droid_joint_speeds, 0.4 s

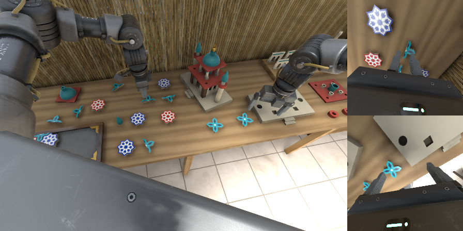R joints 97 21 -124 78 -60 13 -35, 600 -241 86, 0 0 -100, 5 -100 0, 110. L joints 92 36 -111 93 -70 1 89, 537 295 83, -1 -1 -100, 84 54 -1, 24. Torso joints 720. Base. Head 17 57. Camera 116 21 642, 52 16 -84, 30 -96 0

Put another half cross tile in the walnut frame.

[0.00, 0.00, 0.00, 0.01, 0.00, 0.00, 0.01, 0.00, -0.17, -0.68, -0.02, -0.84, 0.08, 0.15, -0.05, 0.78, -0.001, 0.000, 0.000, 0.000, 0.00, 0.00]
